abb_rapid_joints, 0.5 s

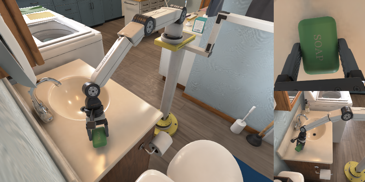R joints -5 81 40 30 45 -75, 784 121 44, 27 37 -89, 86 -50 5, 54. Camera 912 435 565, -55 -49 -67, -68 74 2
MoveAbsJ [-4.6,81.2,40.0,30.2,44.6,-74.9], vmax, fine, tool0;
g_MoveTo 53.7;

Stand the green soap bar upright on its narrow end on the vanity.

MoveAbsJ [-9.8,76.4,40.7,3.3,51.9,-63.0], vmax, fine, tool0;
g_MoveTo 48.8;
